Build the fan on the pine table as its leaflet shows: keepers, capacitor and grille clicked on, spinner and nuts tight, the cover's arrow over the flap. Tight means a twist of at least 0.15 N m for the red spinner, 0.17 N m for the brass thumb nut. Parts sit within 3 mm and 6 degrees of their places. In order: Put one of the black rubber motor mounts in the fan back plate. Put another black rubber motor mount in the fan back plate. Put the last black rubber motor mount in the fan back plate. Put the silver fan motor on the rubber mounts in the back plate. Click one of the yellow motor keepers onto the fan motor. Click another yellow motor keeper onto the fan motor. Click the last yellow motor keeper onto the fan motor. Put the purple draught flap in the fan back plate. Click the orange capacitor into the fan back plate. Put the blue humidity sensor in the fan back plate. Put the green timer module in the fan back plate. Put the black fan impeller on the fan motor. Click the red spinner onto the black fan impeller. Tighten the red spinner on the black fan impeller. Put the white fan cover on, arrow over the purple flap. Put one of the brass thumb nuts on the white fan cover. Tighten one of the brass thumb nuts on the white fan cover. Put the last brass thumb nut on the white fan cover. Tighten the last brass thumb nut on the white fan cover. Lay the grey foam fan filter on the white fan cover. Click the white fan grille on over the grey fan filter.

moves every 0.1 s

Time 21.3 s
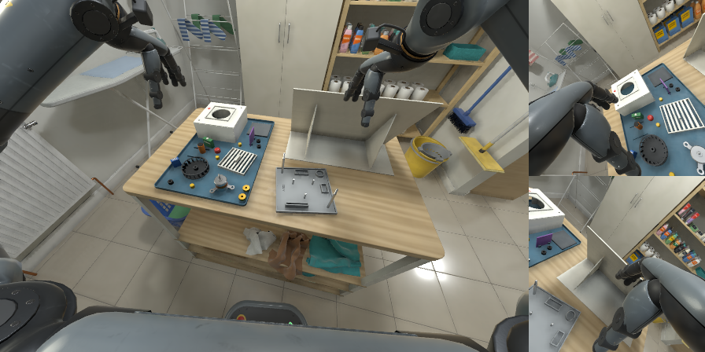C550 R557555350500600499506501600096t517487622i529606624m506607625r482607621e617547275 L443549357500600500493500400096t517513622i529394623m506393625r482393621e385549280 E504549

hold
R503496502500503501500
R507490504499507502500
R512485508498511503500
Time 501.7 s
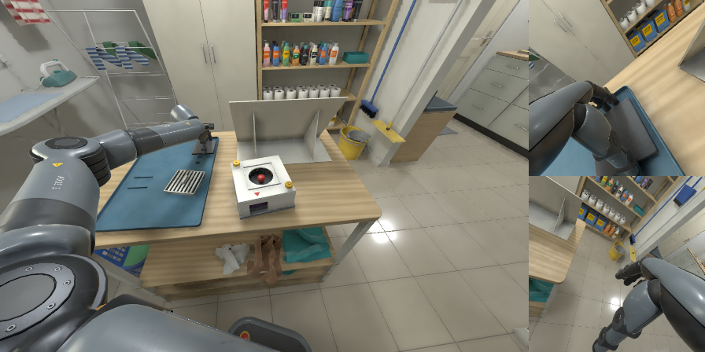C546 R623537282500600500525500597096t517487622i529606623m506607625r482607621e628560210 L432625422500600500507500400095t517512622i528401624m506400625r483400621e410557312 E515545

L500493500
L499489500
L500487499
L501486497
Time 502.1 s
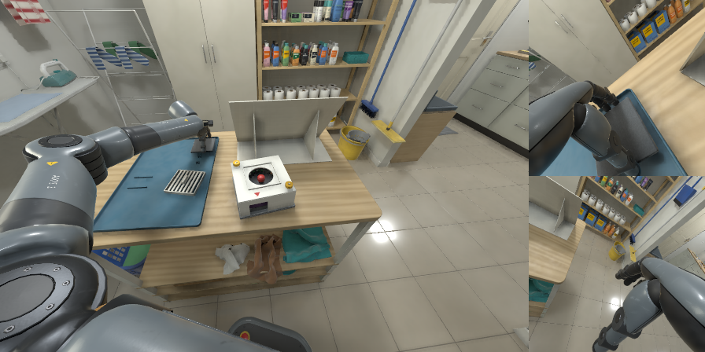C546 R623537282500600500525500597096t517487622i529606623m506607625r482607621e628560210 L432621422500600501507501400095t517512622i528401624m506400625r483401621e409556311 E515545

L500486497e496491499
L500491498e498491500
Le499497499
hold
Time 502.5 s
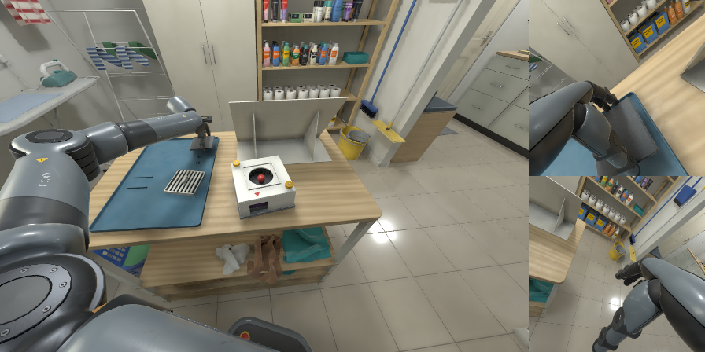C546 R623537282500600500525500597096t517487622i529606623m506607625r482607621e628560210 L432617421500600501507501400095t517512622i528401624m506400625r483401621e408553310 E515545

hold
L502490495500502500500i500507501r499500500
L505481488500503500500
L512477477500505500500
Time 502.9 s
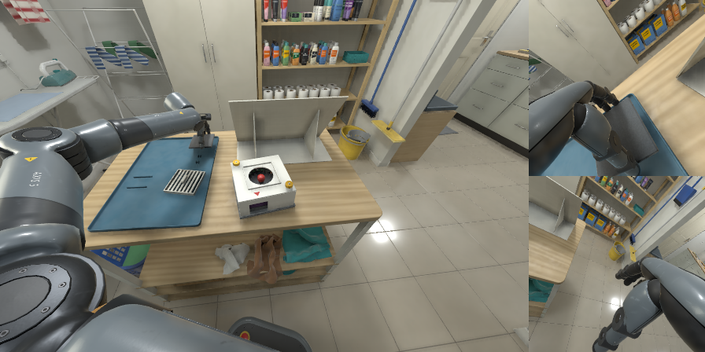C546 R623536282500600500525500597096t517487622i529606623m506607625r482607621e628559210 L433612419500600501505501400095t517512622i528401624m506400625r483400621e405550308 E515545

L518478468500507500500
L522480463500506500500
L526482461499505500500
L529484461499504500500
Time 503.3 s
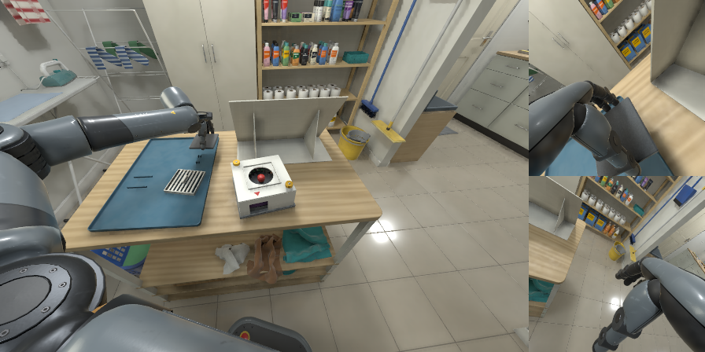C546 R623536282500600500525500597096t517487622i529606623m506607625r482607621e628559210 L441605406500600501497501400095t517512622i528401624m506400625r483400621e396544299 E515545

L530485462
L532486462499501499500e493487489
L533486463
L534487465499499500500
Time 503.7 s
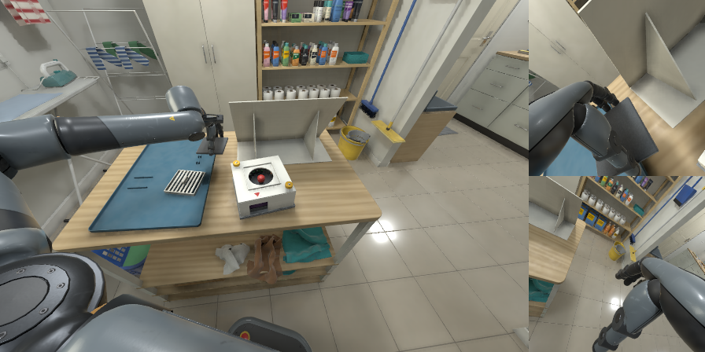C546 R623537282500600500525500597096t517487622i529606623m506607625r482607621e628560210 L456598387500600501494501400095t517512622i528401624m506400625r483400621e393539294 E515545

L536488466499497500500
L538488467499496500500
L538490467499495500500
L539491469499494500500
